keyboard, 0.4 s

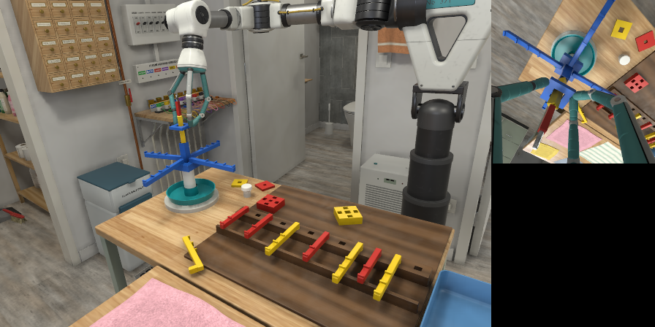R -176 243 937, -12 96 -25, 88 -2 -48, 28, tips 0 -51 199, 3 4 199, -4 3 199. Base. Camera 1339, -3 38 93, 100 7 0

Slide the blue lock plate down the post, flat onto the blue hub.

> f40 z17
